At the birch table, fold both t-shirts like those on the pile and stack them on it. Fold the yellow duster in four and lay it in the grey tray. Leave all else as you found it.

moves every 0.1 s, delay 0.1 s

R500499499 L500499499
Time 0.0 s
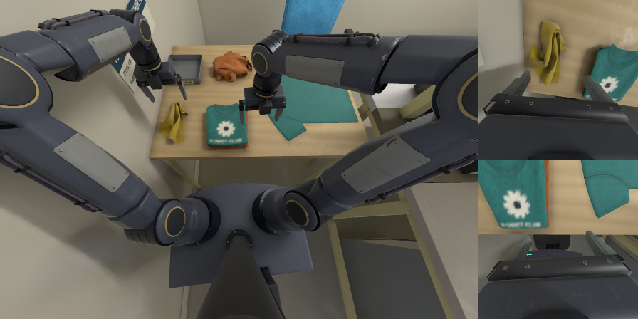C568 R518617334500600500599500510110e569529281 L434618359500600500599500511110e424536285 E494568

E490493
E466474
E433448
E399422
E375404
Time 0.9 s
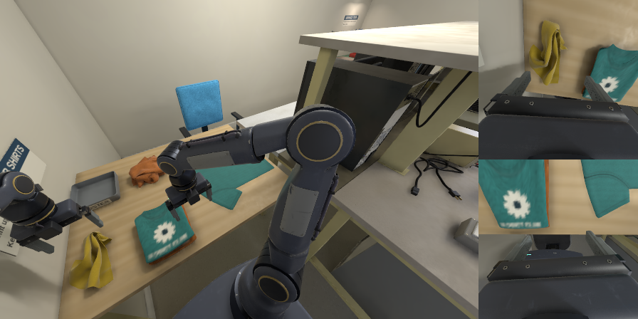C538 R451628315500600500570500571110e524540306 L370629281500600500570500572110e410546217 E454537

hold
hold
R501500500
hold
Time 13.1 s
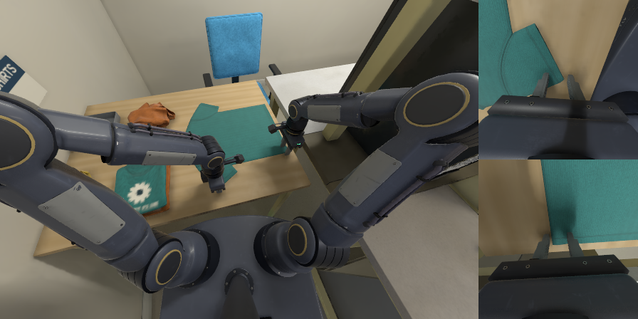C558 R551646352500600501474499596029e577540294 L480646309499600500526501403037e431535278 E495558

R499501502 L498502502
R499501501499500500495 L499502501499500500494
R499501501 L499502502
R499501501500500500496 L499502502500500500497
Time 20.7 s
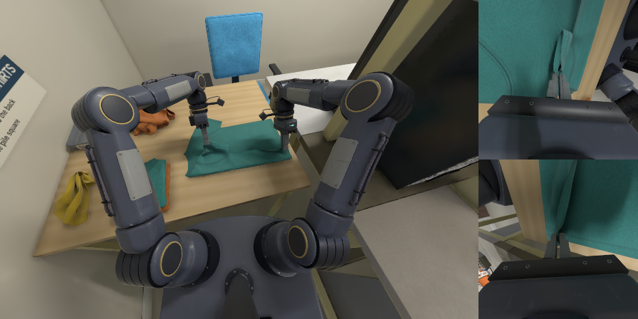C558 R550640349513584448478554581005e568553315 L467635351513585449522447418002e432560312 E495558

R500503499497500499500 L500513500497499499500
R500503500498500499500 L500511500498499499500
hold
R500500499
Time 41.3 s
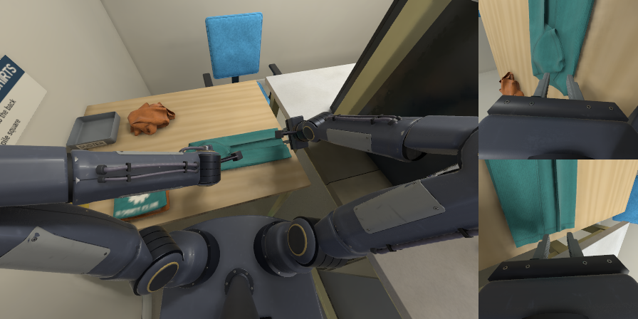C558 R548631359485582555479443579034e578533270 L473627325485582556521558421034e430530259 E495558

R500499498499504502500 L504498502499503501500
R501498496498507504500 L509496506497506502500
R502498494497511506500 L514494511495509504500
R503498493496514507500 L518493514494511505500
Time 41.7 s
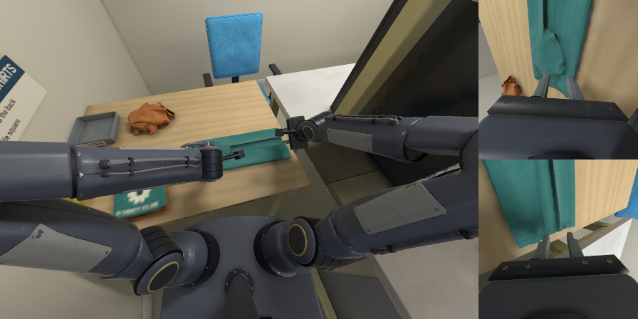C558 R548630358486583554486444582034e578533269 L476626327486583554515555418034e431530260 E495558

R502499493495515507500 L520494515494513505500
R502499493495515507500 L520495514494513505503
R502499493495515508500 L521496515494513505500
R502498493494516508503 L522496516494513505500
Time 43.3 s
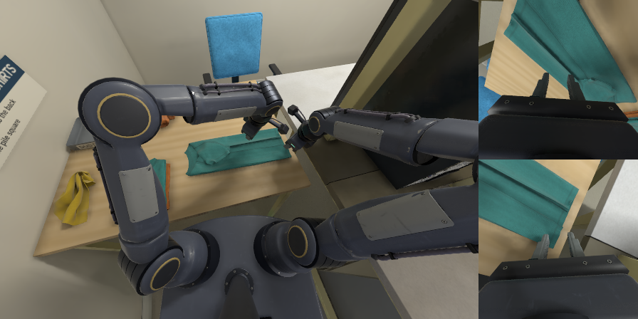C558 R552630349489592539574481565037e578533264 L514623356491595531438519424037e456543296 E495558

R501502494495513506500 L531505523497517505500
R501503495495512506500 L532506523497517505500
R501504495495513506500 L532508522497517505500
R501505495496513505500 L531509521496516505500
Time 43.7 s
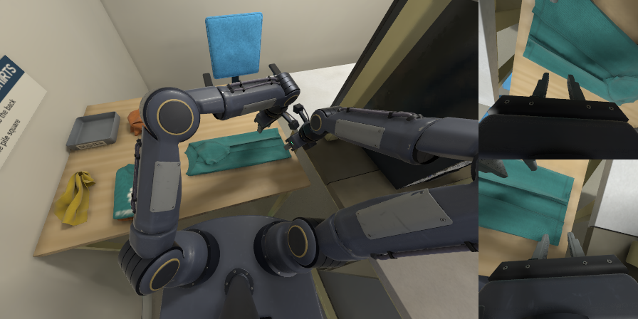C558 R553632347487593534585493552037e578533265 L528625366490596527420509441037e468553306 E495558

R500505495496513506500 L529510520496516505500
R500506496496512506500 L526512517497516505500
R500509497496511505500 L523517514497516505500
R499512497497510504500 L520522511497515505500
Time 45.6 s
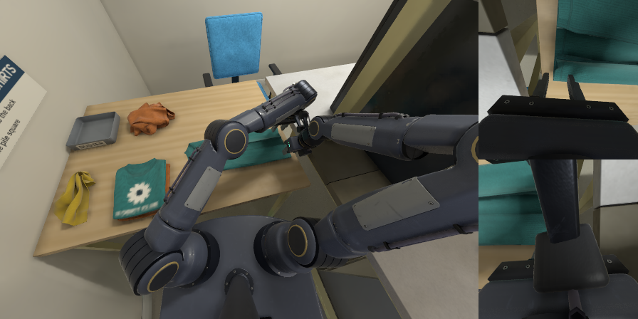C558 R553640346485594530596507526037e577534272 L545641377487596523404493474037e492580314 E495558

R497509499 L497509500
R497508499 L497509500
R498507500 L497507500
R498504500 L498505500
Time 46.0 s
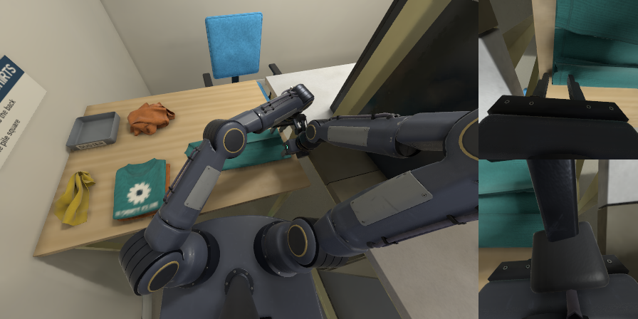C558 R552644346485594530596507526037e577534275 L544644378487596523404493474037e491581315 E495558

R499502499
hold
hold
hold
R498500499500500500496 L498502499500500500496
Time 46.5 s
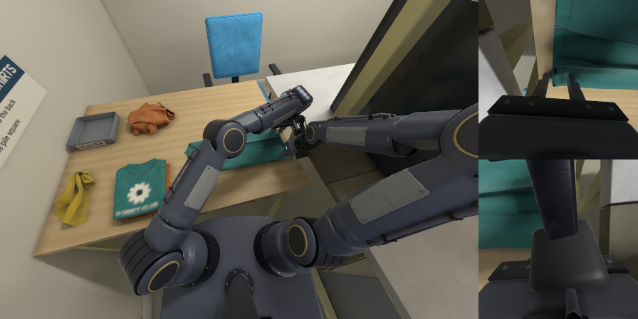C558 R552645346485594530596507526037e577534275 L544645378487596523404493474037e491581315 E495558

R497500499500500500491 L496502499500500500491
R496500499 L495501499
R496500498500500499486 L495501499500500500489
R496500498 L496502498
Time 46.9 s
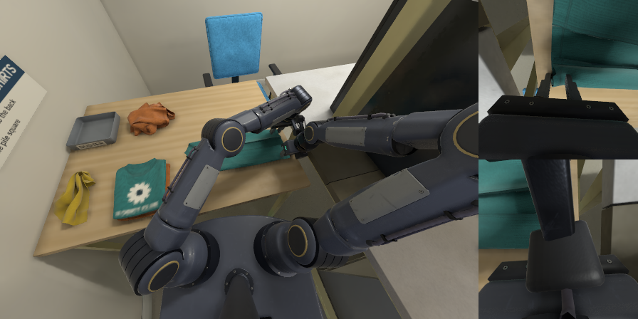C558 R551645346485594530596507526024e577534276 L542645378486596523404493474023e490580315 E495558

R497501498500500500494 L497502498500500500494
R496501498 L496502498
R496501498500500500496 L497502499500500500496
R495501498 L496502498
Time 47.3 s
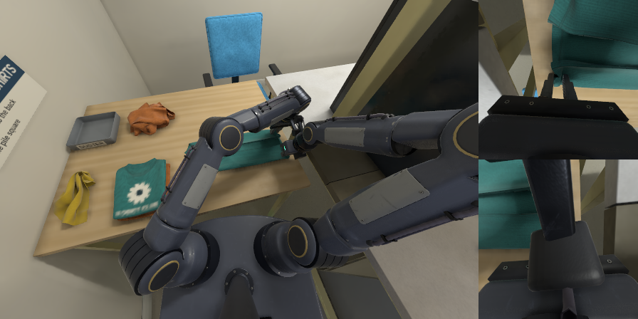C558 R550645346485594530596507526014e577534275 L541645378486596523404492474014e489579315 E495558

R496501498500500500493 L496502498500500500493
R495501497500500500493 L494502498500500500493
R495501497 L494502498
hold
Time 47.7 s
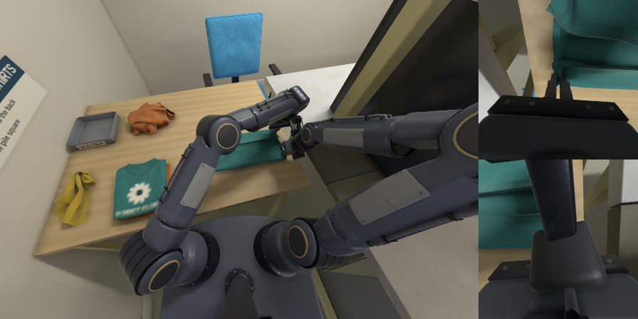C558 R549645345485594530596507526005e577534275 L540645377486596523404493474006e487577316 E495558

R497501498
L498502499500500500490
hold
hold
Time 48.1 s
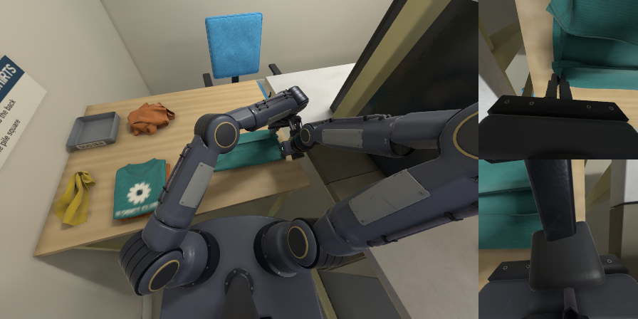C558 R548645345485594530596507526005e576534275 L540645377486596524404493474005e486576316 E495558

hold
R498495498 L498496499
R498489498 L498490499
R497484499 L498484499
R497482499 L497482499
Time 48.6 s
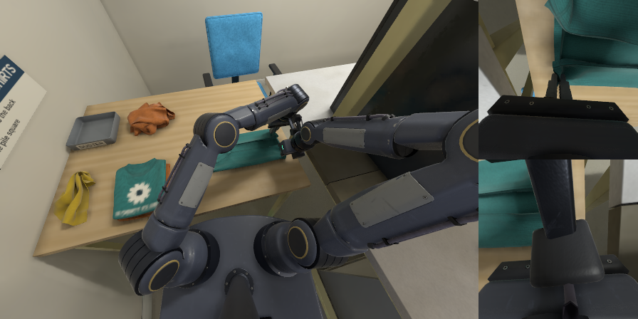C558 R548641345485594530596507526005e577533272 L539641377486596523404493474004e486575315 E495558

R496481498 L496480499
R495479498 L495479498
R493478498 L494477497
R492478498 L492478497
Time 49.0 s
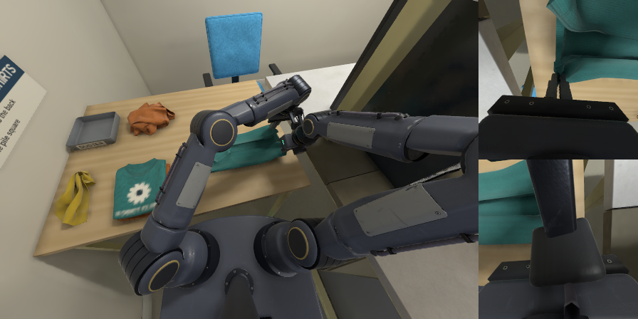C558 R547634344485594530596507526005e577533268 L538634376486596523404493474004e485572314 E495558

R490477497 L490477498
R488476497500500499500 L488477497500500499500
R486476496500500498500 L487475496500500498500
R485476496501500496500 L484475496501500497500
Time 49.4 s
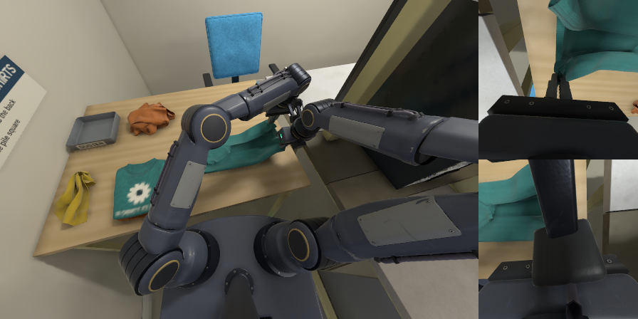C558 R543625344486594530596507525005e578533263 L534625376487596524404494474004e481567312 E495558

R482476495501500496500 L481475496501500496500e473481498
R479476495501500496500 L480476495501500495500
R477477495501500496500 L477477495501500495500
R475478494501500495500 L475478494501500496500
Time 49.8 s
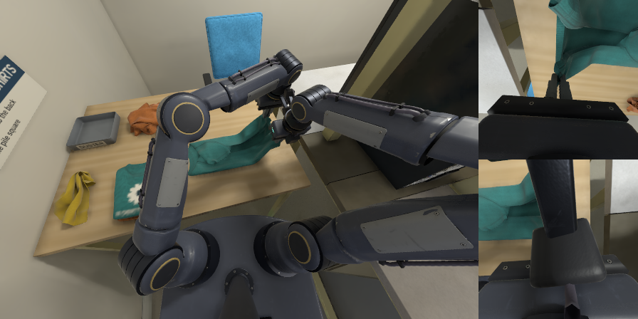C558 R535615342491595531597501526005e578533260 L527615374493597525403500474004e471559311 E495558

R472479493501500495500 L473479493501500496500
R470480493501499495500 L471480493501500495500
R468483492501499495500 L468481493501500495500
R466485492501500495500 L466483492501500495500
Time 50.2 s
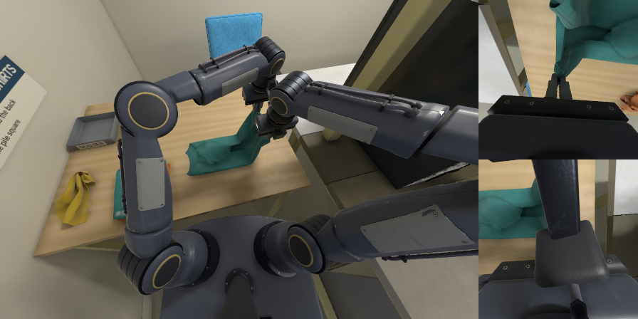C558 R524607340497594533596494526005e577532263 L516607372499596527404506474004e458551307 E495558

R464487492501500495500 L465486491501500495500
R464489492502500495500 L464489491501500495500
R464491491502500495500 L464491491501500495500
R462494491501500495500 L462493492502500495500
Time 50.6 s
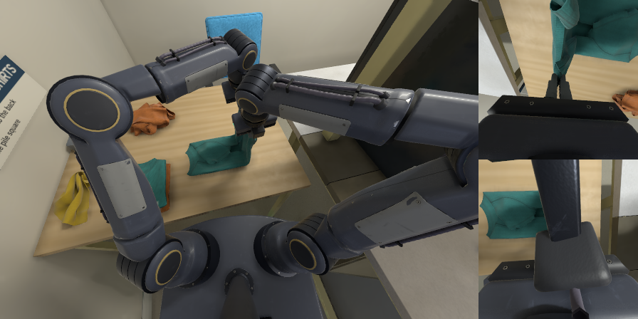C558 R510602337504594535596486526005e572532272 L501602369506596528404513475004e443545299 E495558

R462497491501500496500 L462496492502500495500
R462500491501500495500 L463499491501500495500
R464502491501500495500 L464502491501500495500
R464505492502500495500 L464505492501500495500
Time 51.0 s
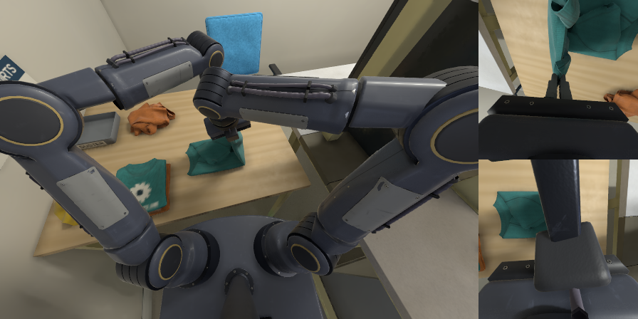C558 R494601333511593536594479525005e561532282 L486601365513594530405521475004e429541289 E495558

R465508492502500496500 L465507492501500495500
R466510492501499496500 L467509492501500495500
R469512492501499495500 L469511492501500495500
R471514493502500495500 L471513493501500495500
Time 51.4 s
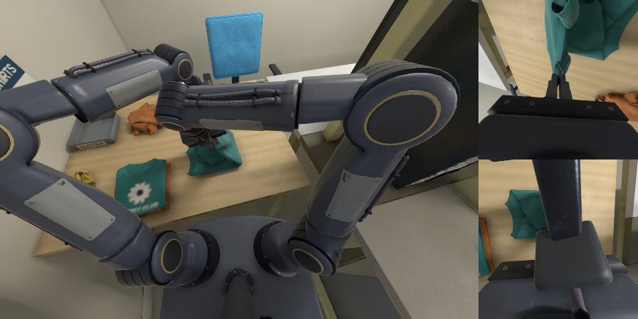C558 R480604330517591538593472525005e546533289 L472605362519593532407528475004e420539279 E495558

R472516493502500496500 L472515493501500495500
R477515494501500496500 L477515494501500496500
R486510496 L486510496501500498500
hold
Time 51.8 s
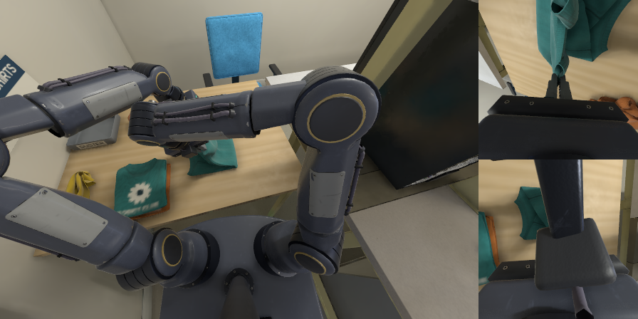C558 R469611328523589540591465524005e532537293 L461611360525591533409534476004e415538272 E495558

hold
hold
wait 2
R502499499 L502499499
hold
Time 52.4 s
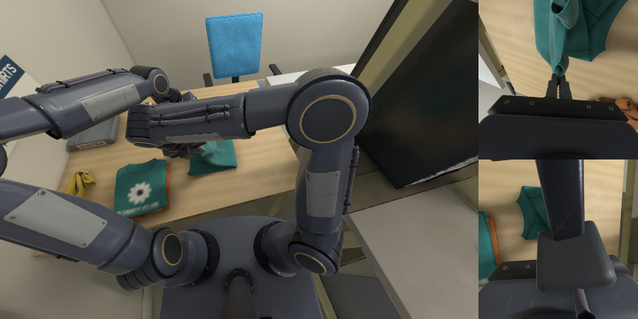C558 R469611328523589540591466524005e530538293 L461611360525591533409534476004e415538271 E495558

L502500500
hold
L501499499
hold
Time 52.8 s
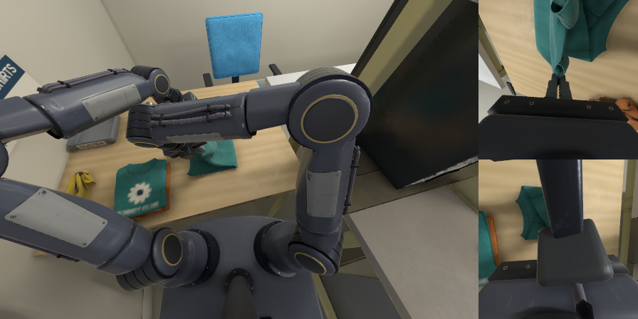C558 R469611328523589540591466524005e530538293 L461611360525591533409534476004e415538272 E495558

R500500499 L501499499
R494506497501500498500 L494506498501500498500
R485513495501500497500 L486514496501500496500
R481518494501500496500 L481518494501500496500
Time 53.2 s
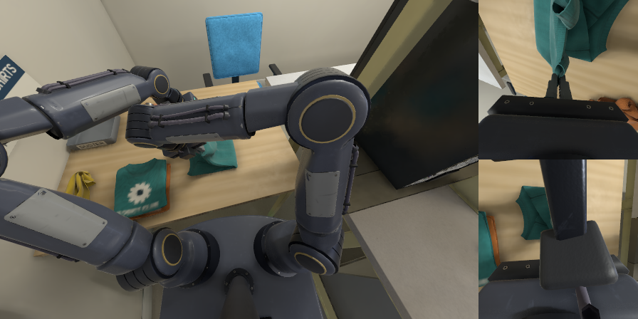C558 R468612328524589540590465524005e528538293 L460612360526591534409535476004e414538271 E495558

R482520495501500496500 L483519495501500496500
R485520496502500496500 L486519496501500496500
R487520496502500497500e477514505 L487520496501500496500
R489519496501500497500 L489519496502500497500
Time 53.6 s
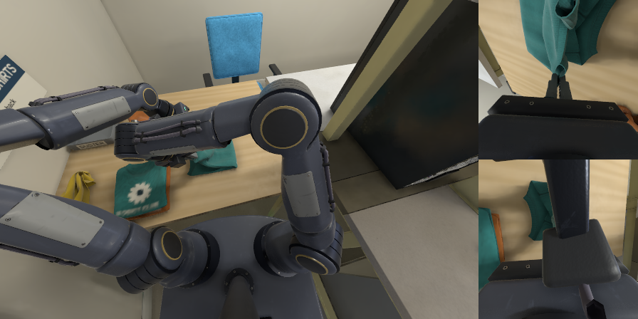C558 R460620326529586541588459524005e517543294 L453620358531588535412541476004e411539269 E495558

R491519497500500497500 L492519496501499497500
R492518497501500497500 L493518497501499497500
R494517497501500497500 L494517498501500497500
R495516497501500498500 L496516498501500497500
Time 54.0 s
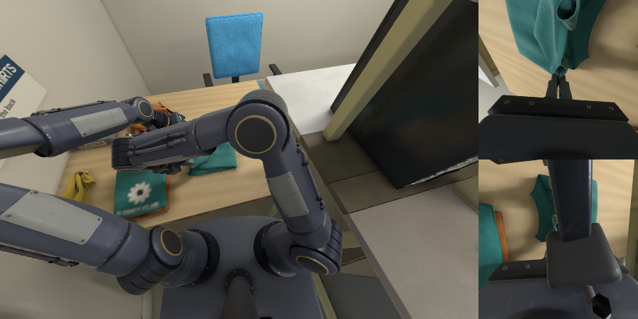C558 R456628325533584542586455523005e509548295 L449628357535586536414545476004e408541269 E495558

R497515498501500498500 L498515498501500497500
R498514498501500498500 L499514498501500498500e487510505
R498513498501500498500 L499513498501500498500e486511504
R499509498 L499508498e490508503
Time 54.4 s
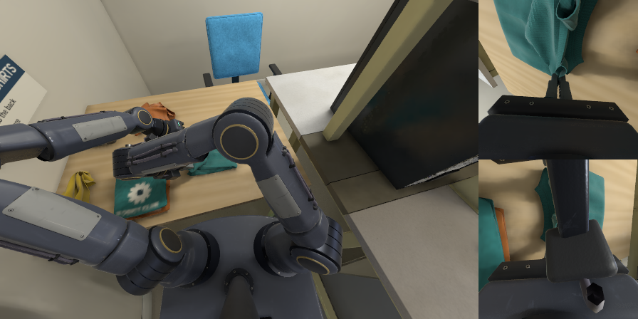C558 R454635324536583543584451522005e503552295 L447635356539584537416549477004e404545271 E495558

Le496504501
hold
hold
R501499499500500500513 L501499500500500500513
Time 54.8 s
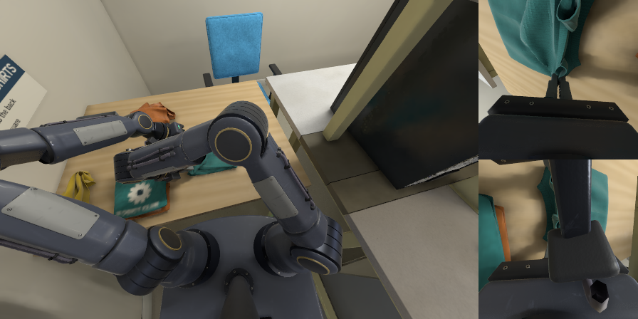C558 R454637324537582544584450522005e502553295 L447637356540584538416550478004e401546271 E495558

hold
hold
hold
hold
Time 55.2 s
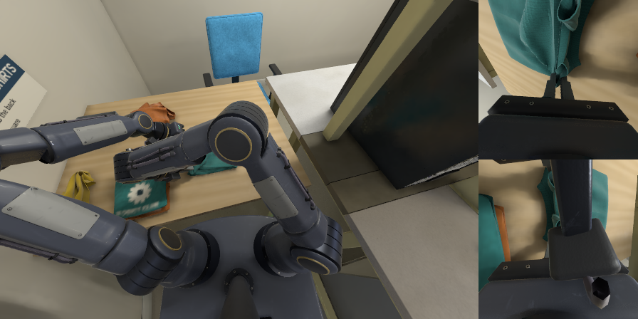C558 R454637324537582544584450522010e502553295 L447637356540584538416550478016e401546272 E495558

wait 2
R500499499 L500499499
R499498499500500500505 L499499499500500500505
R497498499 L497498498e495503497
R495497498500500500509 L495497498500500500509e493504495
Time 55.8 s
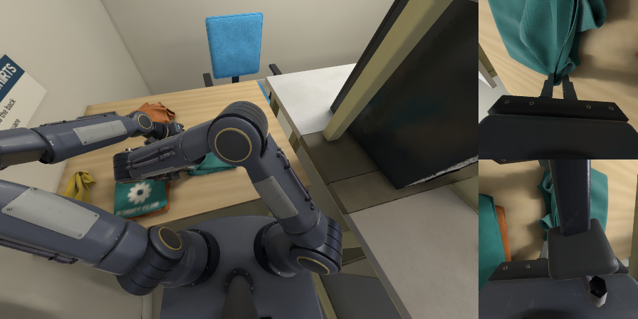C558 R453637324537582544584450522018e501553295 L447637356540584538416550477017e401547271 E495558

R492496497 L492495497e492504493
R489493496500500500504 L490492496500500500504e492503491
R488489495 L488488496e492502488
R488484495500499500504 L488484496500500500504e493502486
